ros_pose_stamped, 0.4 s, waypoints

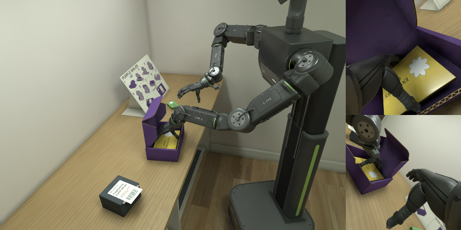R 457 -226 961, 41 7 -91, 90 16 42, 81, tips 13 -23 96, 17 101 96, 3 102 98, -11 102 95, -24 99 77. L 603 -54 838, 0 1 -100, -96 27 0, 81, tips 14 23 97, 18 -99 98, 4 -99 100, -10 -99 98, -24 -92 83. Base. Camera 616 988 1629, -4 -85 -53, -99 9 -7
right_pose: {position: {x: 0.4571, y: -0.2263, z: 0.9608}, orientation: {x: 0.628, y: 0.749, z: 0.162, w: 0.138}}
right_gripper: {position: 0.0806}
right_thumb: {thumb_x: 0.0125, thumb_y: -0.0228, thumb_z: 0.0961}
right_index: {index_x: 0.0175, index_y: 0.1009, index_z: 0.0965}
right_middle: {middle_x: 0.0030, middle_y: 0.1018, middle_z: 0.0981}
right_ring: {ring_x: -0.0109, ring_y: 0.1020, ring_z: 0.0946}
right_little: {little_x: -0.0238, little_y: 0.0988, little_z: 0.0770}
left_pose: {position: {x: 0.6034, y: -0.0538, z: 0.8376}, orientation: {x: -0.603, y: 0.797, z: 0.003, w: 0.001}}
left_gripper: {position: 0.0806}
left_thumb: {thumb_x: 0.0141, thumb_y: 0.0226, thumb_z: 0.0972}
left_index: {index_x: 0.0183, index_y: -0.0990, index_z: 0.0984}
left_middle: {middle_x: 0.0037, middle_y: -0.0990, middle_z: 0.1003}
left_ring: {ring_x: -0.0100, ring_y: -0.0987, ring_z: 0.0978}
left_little: {little_x: -0.0236, little_y: -0.0922, little_z: 0.0828}
base: {forward: 0.0000, left: 0.0000, turn_left: 0.000}

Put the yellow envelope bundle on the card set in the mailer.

right_pose: {position: {x: 0.4570, y: -0.2264, z: 0.9607}, orientation: {x: 0.628, y: 0.749, z: 0.162, w: 0.138}}
right_thumb: {thumb_x: 0.0126, thumb_y: -0.0237, thumb_z: 0.0956}
right_index: {index_x: 0.0175, index_y: 0.1018, index_z: 0.0965}
right_middle: {middle_x: 0.0030, middle_y: 0.1013, middle_z: 0.0976}
right_ring: {ring_x: -0.0107, ring_y: 0.1016, ring_z: 0.0950}
right_little: {little_x: -0.0242, little_y: 0.0984, little_z: 0.0773}
left_pose: {position: {x: 0.6041, y: -0.0529, z: 0.8256}, orientation: {x: -0.604, y: 0.797, z: 0.001, w: 0.000}}
left_thumb: {thumb_x: 0.0143, thumb_y: 0.0241, thumb_z: 0.0962}
left_index: {index_x: 0.0192, index_y: -0.1006, index_z: 0.0973}
left_middle: {middle_x: 0.0038, middle_y: -0.1003, middle_z: 0.0994}
left_ring: {ring_x: -0.0100, ring_y: -0.1008, ring_z: 0.0967}
left_little: {little_x: -0.0236, little_y: -0.0932, little_z: 0.0818}
